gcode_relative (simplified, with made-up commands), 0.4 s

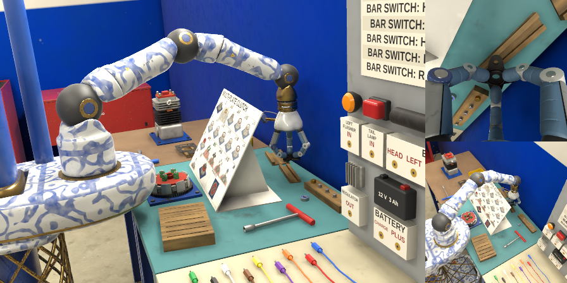R 662 85 873, 0 0 -100, 100 7 0, 23, tips 0 -19 132, 16 9 133, -17 10 132. Base. Camera 67 -1219 1355, 25 93 -28, 96 -28 -9

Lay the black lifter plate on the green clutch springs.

G91 G1 X-6.9 Y1.9 Z93.2 A0.0 B0.0 C0.0 S8.0
